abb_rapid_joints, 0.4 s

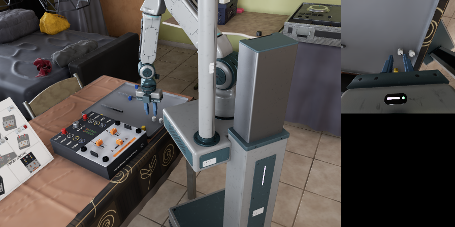R joints -27 40 11 132 -40 11 -67, 351 215 56, 1 0 -100, -62 -79 -1, 27. Torso joints 548. Base. Camera -800 528 842, 78 -28 -56, -37 -93 -6
MoveAbsJ [-27.2,39.5,10.6,132.2,-40.4,10.8,-66.8], vmax, fine, tool0;
g_MoveTo 27.4;
Set_torso [547.8];
Set_base [0.0,0.0,0.0];

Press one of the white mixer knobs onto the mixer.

MoveAbsJ [-26.9,39.9,9.6,132.8,-40.9,9.9,-66.8], vmax, fine, tool0;
